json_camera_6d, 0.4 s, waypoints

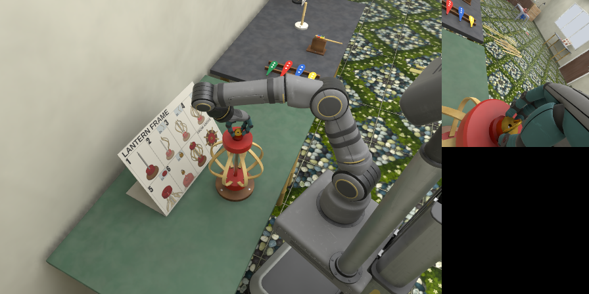R 53 -48 1034, 1 64 77, 95 -25 20, 20, tips 11 23 104, 20 55 104, 5 56 105. Base. Camera 1066, 0 -64 -77
{"arm": {"position": [0.053, -0.048, 1.034], "rotation": [-0.324, -0.725, 0.608, 0.946, -0.252, 0.204], "gripper": 0.020, "thumb": [0.011, 0.023, 0.104], "index": [0.020, 0.055, 0.104], "middle": [0.005, 0.056, 0.105]}, "base": [0.000, 0.000, 0.000]}

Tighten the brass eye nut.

{"arm": {"position": [0.054, -0.048, 1.035], "rotation": [-0.325, -0.721, 0.611, 0.946, -0.252, 0.206], "gripper": 0.019, "thumb": [0.011, 0.022, 0.104], "index": [0.020, 0.056, 0.104], "middle": [0.005, 0.057, 0.105]}, "base": [0.000, 0.000, 0.000]}
